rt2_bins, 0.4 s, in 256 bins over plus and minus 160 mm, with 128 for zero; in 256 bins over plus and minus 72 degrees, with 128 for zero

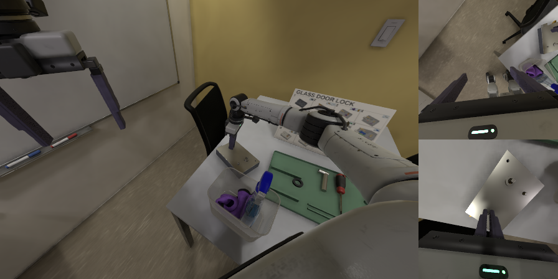R 585 -349 57, 0 0 -100, -62 78 0, 8. L 465 121 407, 0 0 -100, 0 -100 0, 128. Base. Head -23 43. Camera 146 -32 596, 67 -29 -68, -39 -92 0

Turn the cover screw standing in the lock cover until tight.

0 128 128 128 128 128 130 210 128 128 128 128 128 128 0 128 128 128 128 128
